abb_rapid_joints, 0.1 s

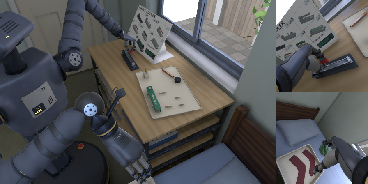R joints 98 18 -68 84 61 -98 59, 610 -38 309, 0 0 -100, 100 0 0, 96, tips 15 -12 123, 21 106 124, 4 106 125, -13 107 122, -28 104 102. L joints 26 139 -104 102 60 9 79, 59 737 96, 0 0 -100, -47 -88 0, 8, tips 15 -36 125, 24 -58 125, 7 -59 126, -10 -43 56, -22 -42 51. Torso joints 602. Base. Camera 806 -273 880, -41 60 -69, 84 54 -3
T_ROB_R: MoveAbsJ [97.9,17.8,-68.3,84.1,61.1,-97.9,59.0], vmax, fine, tool0;
T_ROB_R: g_MoveTo 96.0;
T_ROB_R: Set_thumb [14.9,-12.0,123.1];
T_ROB_R: Set_index [21.1,105.6,124.2];
T_ROB_R: Set_middle [3.9,106.3,125.3];
T_ROB_R: Set_ring [-12.5,106.7,121.6];
T_ROB_R: Set_little [-28.1,104.3,102.2];
T_ROB_L: MoveAbsJ [26.3,138.6,-104.3,101.8,60.3,9.2,78.6], vmax, fine, tool0;
T_ROB_L: g_MoveTo 8.0;
T_ROB_L: Set_thumb [15.0,-35.6,124.6];
T_ROB_L: Set_index [24.0,-58.4,125.5];
T_ROB_L: Set_middle [7.0,-58.8,125.6];
T_ROB_L: Set_ring [-10.0,-43.1,55.6];
T_ROB_L: Set_little [-22.0,-41.6,50.6];
Set_torso [602.3];
Set_base [0.0,0.0,0.0];

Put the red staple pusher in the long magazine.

T_ROB_L: MoveAbsJ [29.2,135.2,-112.2,94.7,56.5,19.2,75.7], vmax, fine, tool0;
T_ROB_L: g_MoveTo 0.0;
T_ROB_L: Set_thumb [16.0,-48.0,120.6];
T_ROB_L: Set_index [22.9,-52.7,123.6];
T_ROB_L: Set_middle [5.6,-53.3,122.8];
T_ROB_L: Set_ring [-10.1,-43.3,55.5];
T_ROB_L: Set_little [-21.6,-41.6,50.6];
Set_base [0.1,0.0,0.0];
